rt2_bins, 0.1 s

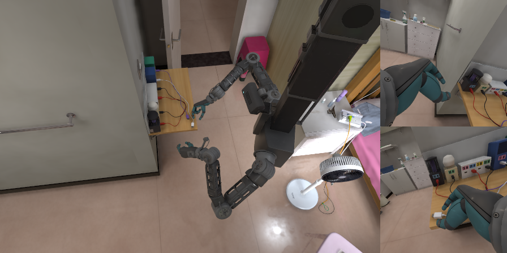R 494 -71 852, 0 74 -67, 100 -1 0, 16, tips 15 25 124, 15 68 126, 6 44 74, -10 40 66. L 511 224 1009, 41 -65 -64, -84 -54 1, 14, tips 16 -26 125, 15 -68 125, 6 -44 74, -10 -40 66. Base. Camera 329 854 2357, 11 -49 -87, -97 -25 1

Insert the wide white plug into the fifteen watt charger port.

0 133 133 123 128 127 129 211 128 128 128 128 128 128 128 128 128 128 128 128 128 128 128 128 128 128 217 128 128 128 128 128 128 128 128 128 128 128 128 128 128 128
